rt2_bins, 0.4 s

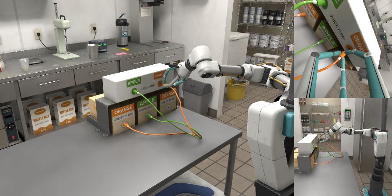R 723 -56 211, 74 13 -66, 48 -79 38, 16, tips 0 -14 198, 12 6 198, -13 8 198. Camera -355 718 667, 79 -48 -37, -52 -85 -1

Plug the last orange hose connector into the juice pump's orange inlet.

0 134 129 128 128 128 128 254 128 128 128 128 128 128 128 128 128
